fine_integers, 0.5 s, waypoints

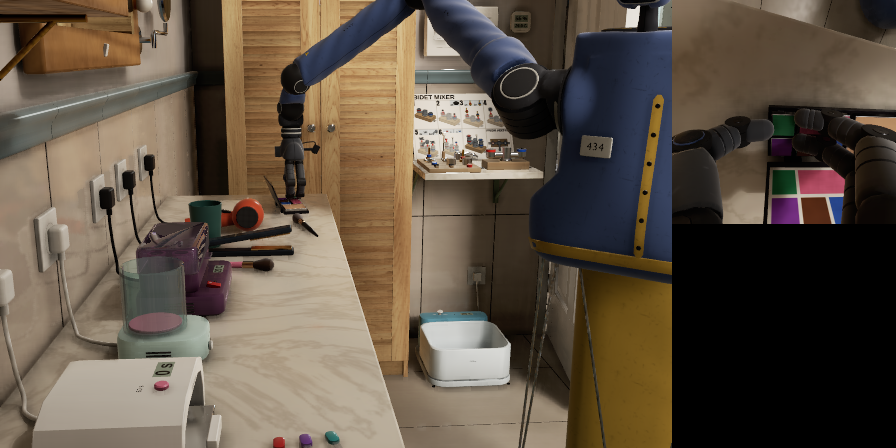R 15 -987 18, 4 5 -100, 62 78 6, 20, tips 0 -23 158, 15 20 161, -15 20 161. Base. Camera 1595 424 441, -76 -60 -23, -62 79 0
1543,-98748,1839,10349,29416,874,2020,0,-2251,15844,1517,2017,16062,-1517,2022,16063,0,0,0

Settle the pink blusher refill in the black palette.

1499,-98718,1674,10367,29371,846,1882,0,-2253,15845,1517,2018,16053,-1517,2021,16064,2,-2,5
